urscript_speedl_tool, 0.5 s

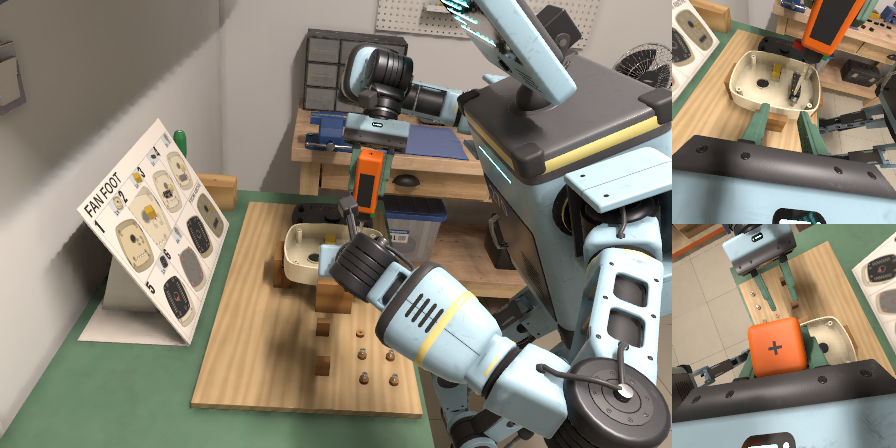R 89 383 799, -11 85 -51, -98 -1 20, 42. L 67 479 711, -1 52 86, 100 -1 2, 40. Base. Camera 1450, 5 50 86, 100 -9 0

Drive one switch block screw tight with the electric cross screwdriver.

speedl(in_tool([-0.015, -0.009, 0.008, 0.02, 0.03, 0.01]), a=5) # right
rq_move(180) # right
speedl(in_tool([0.000, 0.000, 0.000, 0.00, 0.00, 0.00]), a=5) # left
rq_move(162) # left
set_base([0.000, 0.000, 0.000])
